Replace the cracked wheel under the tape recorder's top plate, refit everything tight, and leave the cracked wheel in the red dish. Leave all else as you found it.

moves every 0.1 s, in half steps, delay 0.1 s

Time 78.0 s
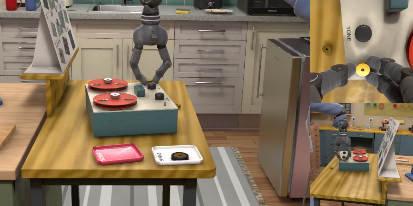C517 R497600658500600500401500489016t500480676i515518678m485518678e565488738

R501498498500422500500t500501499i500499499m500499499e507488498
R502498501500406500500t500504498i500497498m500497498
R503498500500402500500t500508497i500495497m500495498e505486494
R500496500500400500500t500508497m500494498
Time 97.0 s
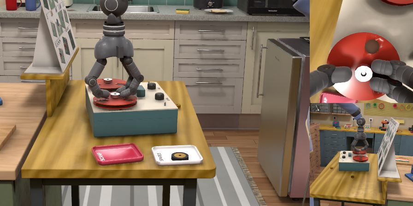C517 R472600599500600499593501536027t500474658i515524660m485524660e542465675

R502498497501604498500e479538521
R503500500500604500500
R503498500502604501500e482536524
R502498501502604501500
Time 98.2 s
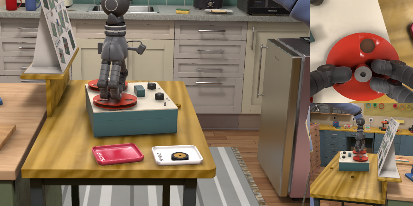C517 R473600600500600500469500405027t500474658i515524660m485524660e532486689

R504500495500598500500e485532509
R502500497502598501500
R504498495502600501500e488528506
R504500495500578500500
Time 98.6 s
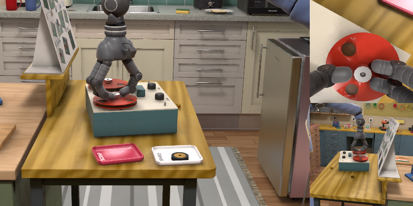C517 R473600600500600500414500449027t500474658i515524660m485524660e530492691

R502498497500540500500
hold
hold
R502498497500496500500t500504500i500496500m500496500e502490494
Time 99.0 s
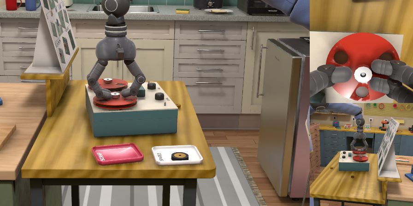C517 R474601600500600500402500482027t500474658i515524660m485524660e529495692

R502498497500494500500t500505500i500495500m500495500e506482492
R502498497500492500500i500495500m500495500e503488492
R501498498500492500500t500503501i500495500m500495500
R501498498500492500500t500502501i500495500m500500499
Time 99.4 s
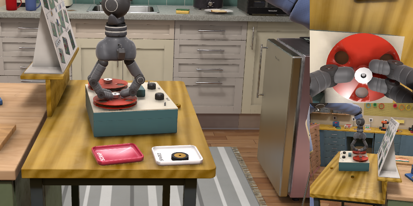C517 R474601600500600500402500479019t500479658i515520660m485521660e530492691

R501498498500486500500t500498500i500499500m500499500
R501498498500456500500t500500499i500499499m500498499
R503498500500422500500t500502498i500498499m500496499e508482493
R503498500500404500500i500497498
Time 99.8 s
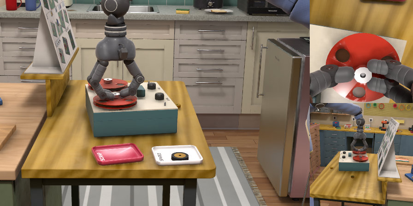C517 R473601600500600500407500464018t500478659i515518660m485519660e530491690

R500496500500402500500t500503498m500497498e511472489
R500496500500400500500t500503498i500496498m500496498
R500496500500398500500e511472486
R498496499499396502500t500504499i500495499m500495499
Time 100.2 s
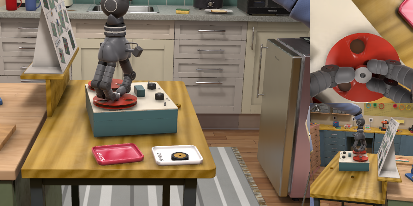C517 R473601600500600500453500412016t500479658i515518660m485518659e533485688

R498496499499396502500e512470484
R498496499500396500500
R500498497500396500500t500505498e511470476
R498498496500396500500i500496498
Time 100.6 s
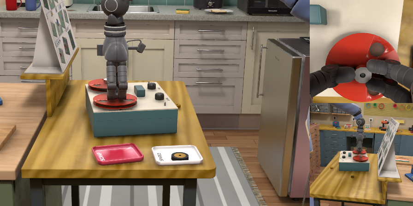C517 R473601600500600500526500403015t500480658i515517660m485518660e536478684

R500498497500396500500m500496498
R500498497500396500500e514470473
R499498494500396500500
R501496496500396500500e516468469
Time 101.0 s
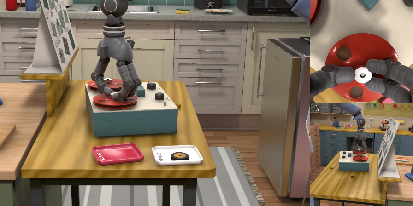C517 R472601600500600500585500447015t500480658i515517660m485517660e539472679

R501498496500396500500
R502498494499396502500e514470468
R502498494500394500500
R502498494500392500500
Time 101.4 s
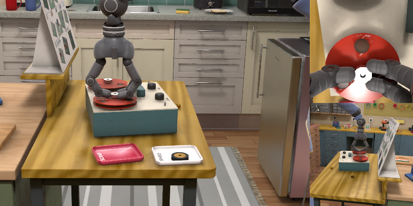C517 R472601600500600500598500520015t500480658i515517660m485518660e543464673

R504498495500390500500e519470462
R504498495498390499500
R504498495500392500500
R505498496499392502500e520472457
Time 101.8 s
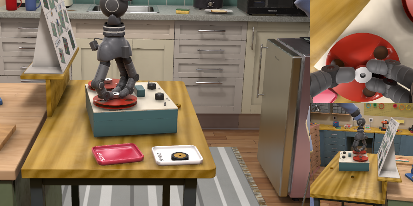C517 R472601599500600500555500584015t500480658i515517660m485518660e547457664

R505498496499390502500
R505498496500390500500
R507498498500390500500
R506498499500392500500e518480451
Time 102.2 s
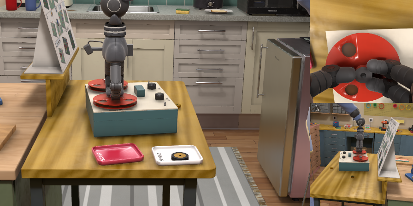C517 R473601599500600500479500598015t500480658i515517660m485518660e552451655

R506498499500396500500
R506498499500402500500
R504498498500432500500
R504498498
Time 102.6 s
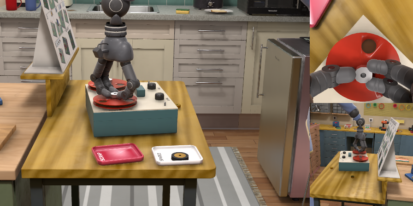C517 R473601599500600500418500557015t500480658i515517660m485518660e557446645

R504498498500494500500
hold
hold
R502498497500500500500
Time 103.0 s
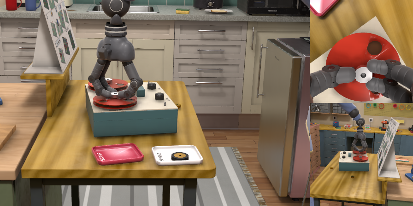C517 R473601599500600500411500545015t500480658i515518660m485518660e557446644

hold
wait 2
Rt500503499
R502498497500506500500t500501499i500497499m500498499e489508511
R502498497500510500500t500499500i500500501m500500501e486512522
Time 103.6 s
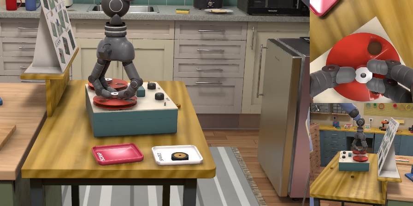C517 R473601599500600500410500544015t500480658i515518660m485518660e557446643

R501498498500510500500t500498500i500502500m500502500e487512520
R501498498500516500500t500497500i500503500m500503500
R501498496500550500500t500496499i500504499m500504499
R501498496502588501500t500497500i500505500m500504500
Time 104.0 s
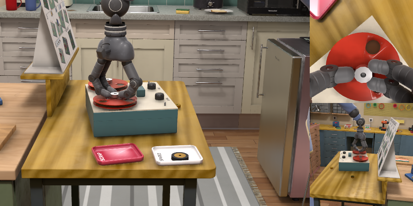C517 R473600599500600500416500554020t500478658i515520661m485520660e556447647

R500498497502606501500i500505500
R500498497500610500500t500499501i500503500e472530546
R498498496500610500500i500501500
R498496496502610501500
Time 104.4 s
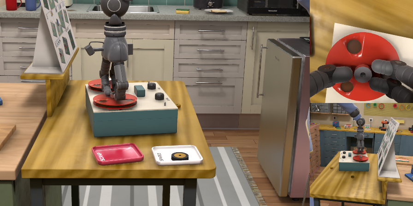C517 R473600599500600500476501597027t500475658i515525660m485524660e552451657

R500498497502608501500i500499500
R500498497500610500500e474536541
R498498499500610500500
R500498500500610500500
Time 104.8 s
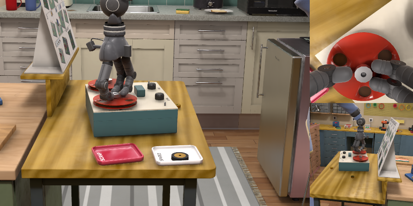C517 R472600599500600499553500585027t500475659i515524660m485524660e547458666

R500498500501608498500
R500498500501606498500e476536527
R501498498502604501500
R503498500502604501500
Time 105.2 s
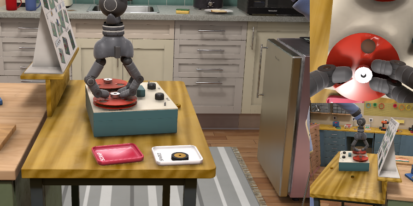C517 R472600600500600499597500523027t500475659i515524660m485524660e542465674

R503498500500604500500e479538527
R502500501501604498500
R503498500501604498500
R503498500502604501500e480538523
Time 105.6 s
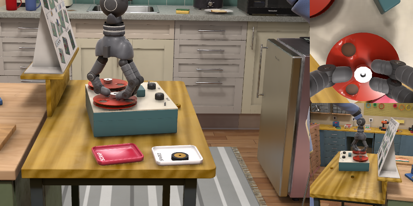C517 R472600600500600500587500450027t500475659i515524660m485524660e539472680

R503498500502604501500
R504498498500604500500e484534518
R504498498500604500500
R504498498500604500500
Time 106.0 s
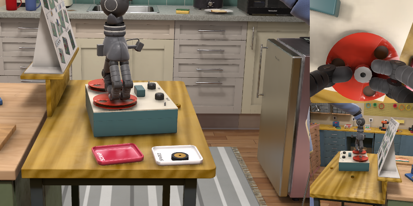C517 R473600600500600500529500404027t500475659i515524660m485524660e535479685

R505498496500604500500e483536515
R504498498500602500500
R505498496501600498500e485530509
R504500495501600498500
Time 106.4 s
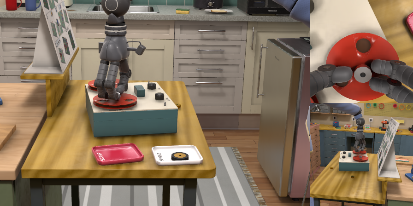C517 R473600600500600500456500410027t500475659i515524660m485524660e532486689

R504500495500600500500
R504500495502598501500e488530509
R502498497502596501500
R502498494500568500500
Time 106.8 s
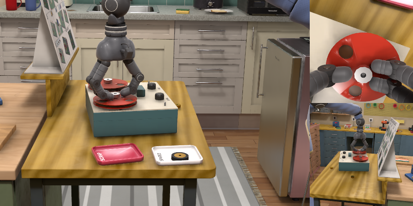C517 R473601600500600500408500462027t500475659i515524660m485524660e530492691

hold
R502498497500506500500
hold
hold
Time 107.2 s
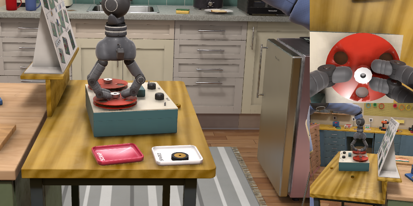C517 R474601600500600500401500483027t500475659i515524660m485524660e529495692

R501498498500496500500t500503500i500497500m500497500e504488495
R501498498500494500500t500505500i500495500m500495500e506480492
R501496498500492500500i500495500m500495500e505486494
R501498498502492501500t500504500i500495500m500495500
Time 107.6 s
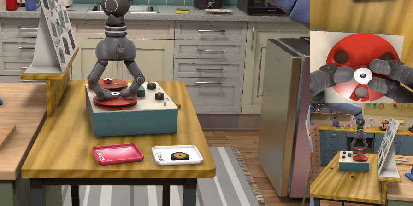C517 R474601600500600500402500480020t500478659i515521660m485521660e530492691

R501498498500492500500t500498500i500495500m500500499
R501498498500486500500t500498500i500499500m500499500
R503498500500456500500t500501499i500499499m500498499
R503498500500422500500t500504498i500498498m500496499e506482492
